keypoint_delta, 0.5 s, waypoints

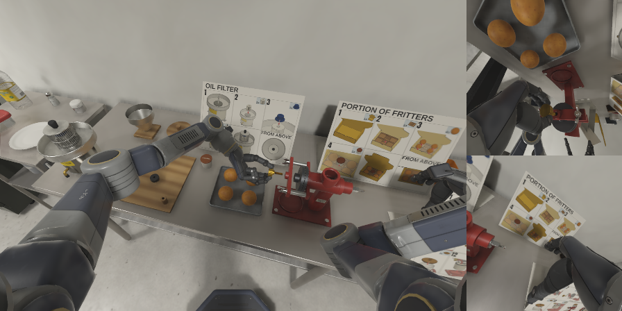R 476 456 245, 0 100 0, 42 0 91, 96, tips 15 -12 123, 21 106 124, 4 106 125, -13 107 122, -28 104 102. L 116 535 381, 97 1 -25, 12 -89 43, 20, tips 15 -29 124, 25 -63 126, 6 -65 125, -10 -43 56, -22 -42 51. Base. Head 0 50. Camera 1527, 0 77 64, 100 0 0

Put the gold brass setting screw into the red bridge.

R500500500t500500500 L528500495498516493501490505t504470487i496519493m500517493r500501500l500500500 B500500500
